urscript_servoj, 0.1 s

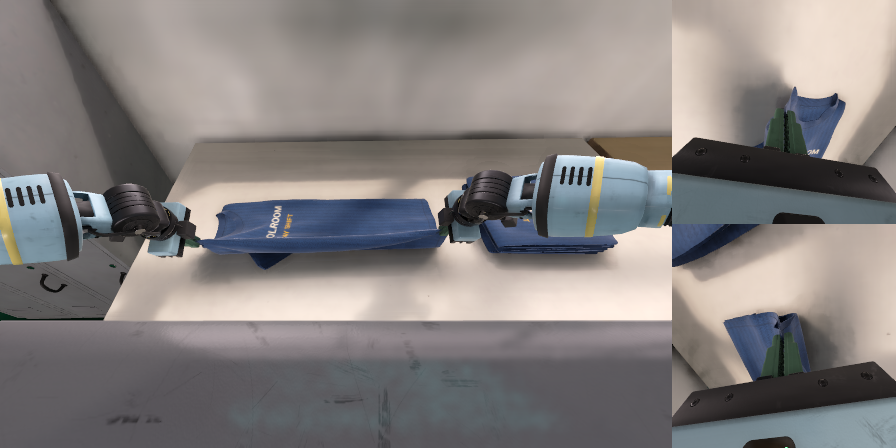R joints 98 48 -119 102 -117 52 157, 493 -281 892, 33 0 -95, -95 1 -33, 4. L joints 99 61 -122 106 -117 49 -31, 458 356 891, 32 -1 -95, 95 1 32, 4. Torso joints 514. Base. Head 0 52. Camera 91 0 1432, 62 0 -79, 0 -100 0
servoj([1.7044, 0.8453, -2.0736, 1.7744, -2.0389, 0.9084, 2.7365]) # right
rq_move(247) # right
servoj([1.7338, 1.0718, -2.1249, 1.8577, -2.0447, 0.8475, -0.5481]) # left
rq_move(247) # left
set_torso([0.514])
set_base([0.000, 0.000, 0.0000])
set_head([-0.0005, 0.9076])

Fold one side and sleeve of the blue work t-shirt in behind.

servoj([1.6200, 0.8875, -2.0239, 1.8329, -2.1690, 0.9230, 2.8044]) # right
rq_move(250) # right
servoj([1.6963, 1.0936, -2.1367, 1.9044, -2.1650, 0.8312, -0.4595]) # left
rq_move(255) # left
set_base([0.000, 0.000, -0.0001])
